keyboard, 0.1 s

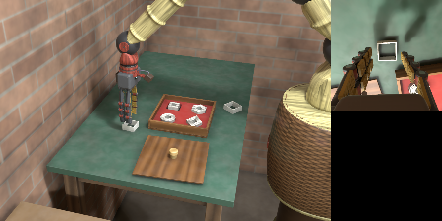R -116 735 1260, 0 100 0, 37 -1 93, 60. Base. Camera 1601, 1 50 87, 100 -2 0

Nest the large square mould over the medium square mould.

> f4
